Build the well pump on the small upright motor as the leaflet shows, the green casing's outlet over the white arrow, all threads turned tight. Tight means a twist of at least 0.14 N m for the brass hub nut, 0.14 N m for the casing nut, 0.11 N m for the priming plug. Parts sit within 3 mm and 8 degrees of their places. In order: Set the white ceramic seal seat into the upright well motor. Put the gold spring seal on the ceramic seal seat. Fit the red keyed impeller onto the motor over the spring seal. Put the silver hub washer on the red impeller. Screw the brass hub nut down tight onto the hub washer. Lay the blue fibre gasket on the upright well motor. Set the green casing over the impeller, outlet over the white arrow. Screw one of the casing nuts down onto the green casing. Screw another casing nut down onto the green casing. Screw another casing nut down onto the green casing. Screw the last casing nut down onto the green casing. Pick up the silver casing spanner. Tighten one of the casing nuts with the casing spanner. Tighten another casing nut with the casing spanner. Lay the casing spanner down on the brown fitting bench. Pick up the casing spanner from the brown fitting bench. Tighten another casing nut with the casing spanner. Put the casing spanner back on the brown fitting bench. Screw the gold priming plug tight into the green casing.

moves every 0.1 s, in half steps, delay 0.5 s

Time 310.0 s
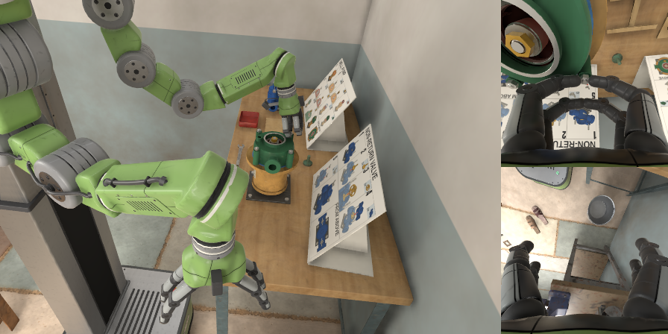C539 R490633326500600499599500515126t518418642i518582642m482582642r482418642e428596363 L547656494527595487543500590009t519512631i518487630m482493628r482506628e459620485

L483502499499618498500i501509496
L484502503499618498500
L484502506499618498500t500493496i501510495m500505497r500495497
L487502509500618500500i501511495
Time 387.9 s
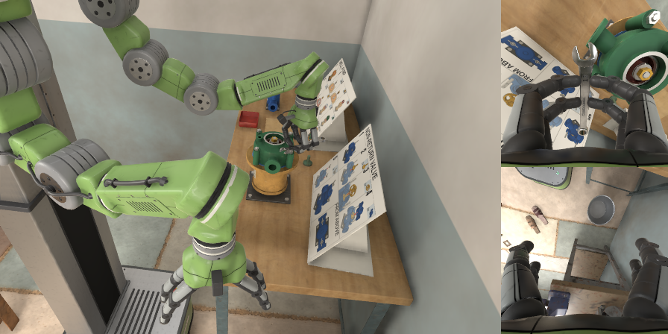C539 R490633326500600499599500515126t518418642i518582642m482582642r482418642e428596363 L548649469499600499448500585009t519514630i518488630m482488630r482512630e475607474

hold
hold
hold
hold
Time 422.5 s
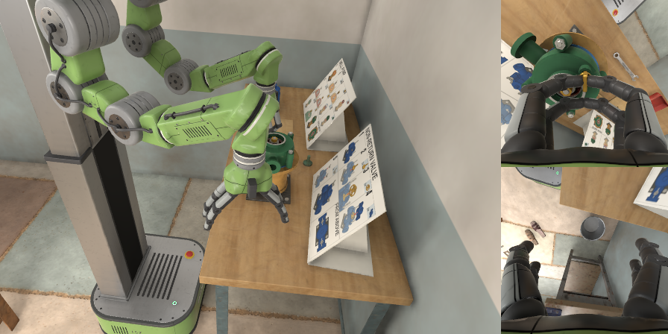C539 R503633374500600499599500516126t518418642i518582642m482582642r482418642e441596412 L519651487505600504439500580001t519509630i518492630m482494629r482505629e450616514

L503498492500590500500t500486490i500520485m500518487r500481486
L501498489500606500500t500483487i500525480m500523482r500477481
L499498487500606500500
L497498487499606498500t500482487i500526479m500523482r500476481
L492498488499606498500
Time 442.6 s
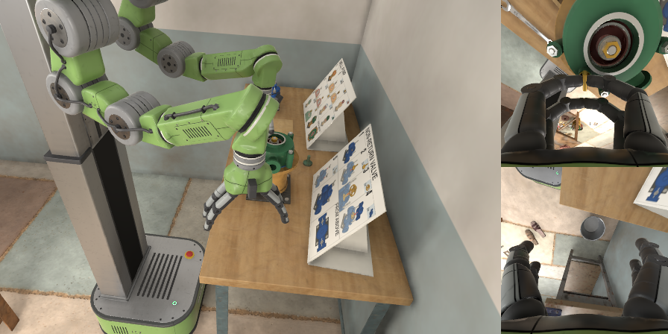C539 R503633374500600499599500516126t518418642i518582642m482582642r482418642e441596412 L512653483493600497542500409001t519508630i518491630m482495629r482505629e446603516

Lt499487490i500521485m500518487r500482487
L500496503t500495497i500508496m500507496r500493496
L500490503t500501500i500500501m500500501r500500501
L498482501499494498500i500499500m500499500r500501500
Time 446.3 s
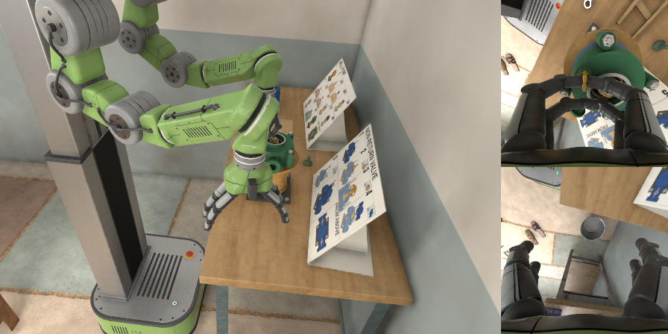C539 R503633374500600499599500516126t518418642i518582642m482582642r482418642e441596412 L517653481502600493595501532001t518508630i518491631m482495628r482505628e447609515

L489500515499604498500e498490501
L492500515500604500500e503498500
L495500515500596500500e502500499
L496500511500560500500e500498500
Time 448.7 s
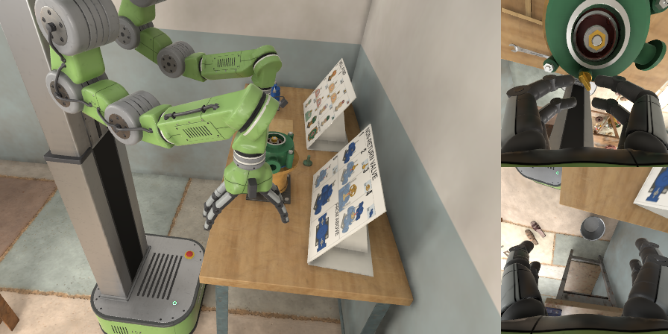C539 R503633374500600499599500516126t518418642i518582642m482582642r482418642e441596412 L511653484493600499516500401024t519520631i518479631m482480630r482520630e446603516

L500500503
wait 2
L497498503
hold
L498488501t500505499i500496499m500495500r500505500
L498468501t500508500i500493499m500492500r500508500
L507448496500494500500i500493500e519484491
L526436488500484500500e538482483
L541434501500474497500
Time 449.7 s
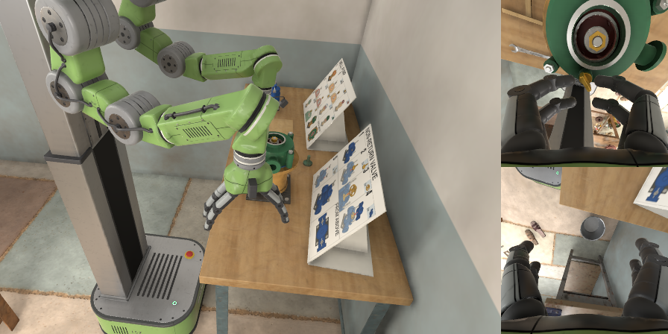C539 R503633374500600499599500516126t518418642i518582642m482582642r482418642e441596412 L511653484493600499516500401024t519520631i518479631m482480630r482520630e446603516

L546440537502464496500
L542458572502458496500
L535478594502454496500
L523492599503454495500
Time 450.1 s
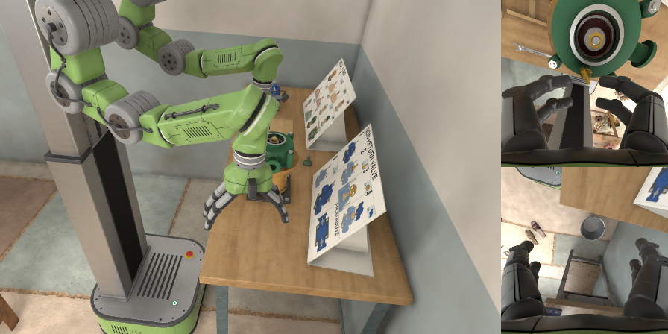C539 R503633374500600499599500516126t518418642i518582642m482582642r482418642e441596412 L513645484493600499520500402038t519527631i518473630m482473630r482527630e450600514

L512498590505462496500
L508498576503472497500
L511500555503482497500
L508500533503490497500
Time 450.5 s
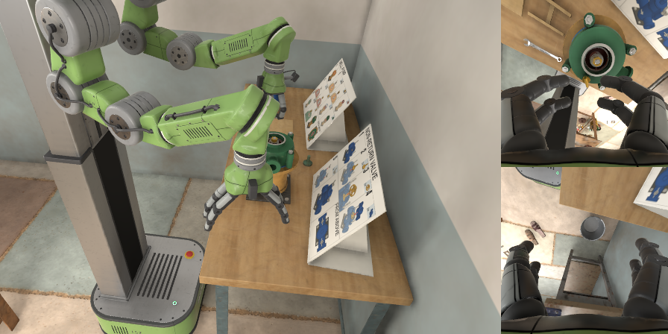C539 R503633374500600499599500516126t518418642i518582642m482582642r482418642e441596412 L523634493496600498546500411040t519528631i518472631m482472630r482528630e455595517

L503498513
hold
L497500500
hold
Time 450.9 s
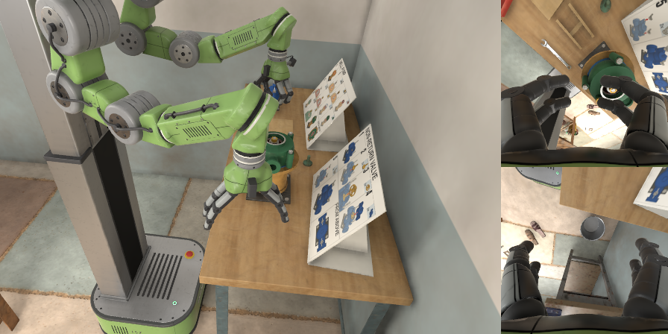C539 R503632374500600499599500516126t518418642i518582642m482582642r482418642e441596412 L526633512499600499568499426040t519528631i518472631m482472630r482528630e454596521

hold
hold
hold
hold
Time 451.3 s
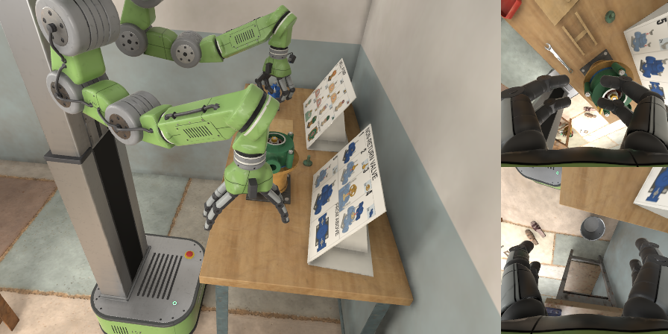C539 R503633374500600499599500516126t518418642i518582642m482582642r482418642e441596412 L528633514500600500570500428040t519528631i518472631m482472630r482528630e455596521

hold
hold
hold
hold
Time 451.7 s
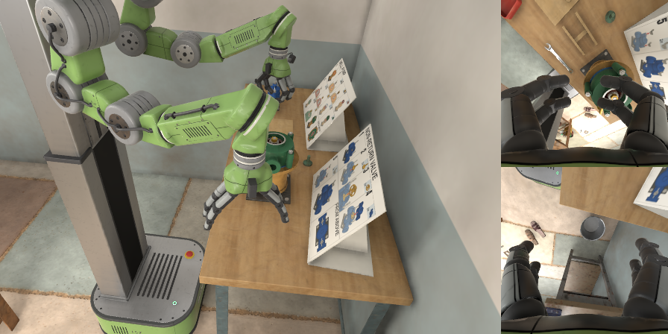C539 R503633374500600499599500516126t518418642i518582642m482582642r482418642e441596412 L527633514500600500570500428040t519528631i518472631m482472630r482528630e455596521

hold
hold
hold
hold
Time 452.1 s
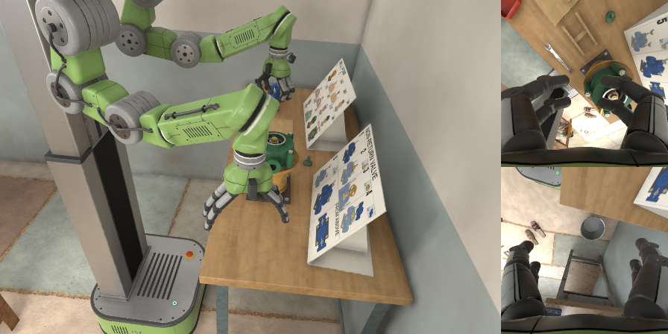C539 R503633374500600499599500516126t518418642i518582642m482582642r482418642e441596412 L528633514500600500570500428040t519528631i518472631m482472630r482528630e455596521

done
